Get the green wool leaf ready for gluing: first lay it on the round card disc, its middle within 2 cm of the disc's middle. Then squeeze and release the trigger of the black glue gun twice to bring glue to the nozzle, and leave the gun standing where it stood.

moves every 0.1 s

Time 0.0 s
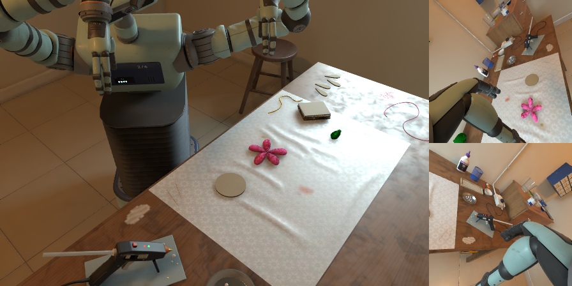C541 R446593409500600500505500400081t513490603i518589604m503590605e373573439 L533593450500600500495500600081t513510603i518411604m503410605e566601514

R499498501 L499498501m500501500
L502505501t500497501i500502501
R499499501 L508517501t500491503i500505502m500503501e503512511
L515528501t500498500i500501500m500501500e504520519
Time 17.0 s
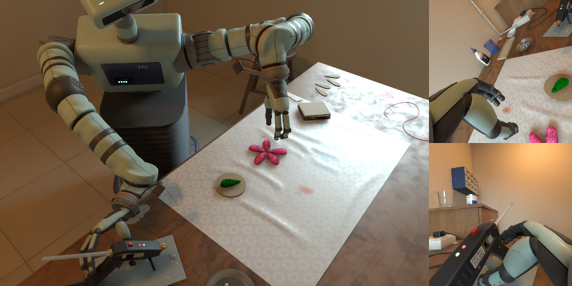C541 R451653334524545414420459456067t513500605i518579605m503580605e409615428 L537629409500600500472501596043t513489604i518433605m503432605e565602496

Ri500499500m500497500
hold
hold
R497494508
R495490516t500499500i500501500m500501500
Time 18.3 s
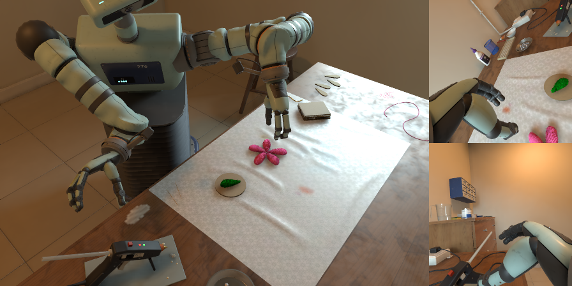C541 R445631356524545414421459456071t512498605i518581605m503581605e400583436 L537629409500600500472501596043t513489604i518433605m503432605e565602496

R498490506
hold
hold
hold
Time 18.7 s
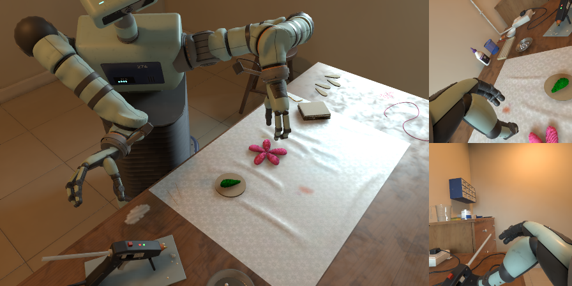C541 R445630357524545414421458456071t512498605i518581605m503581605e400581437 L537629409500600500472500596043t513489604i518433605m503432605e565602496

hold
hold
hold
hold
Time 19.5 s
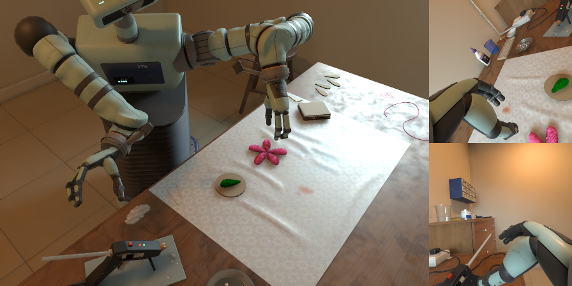C541 R445630357524545414420458456071t512498605i518581605m503581605e400581437 L537629409500600500472500596043t513489604i518433605m503432605e565602496

done
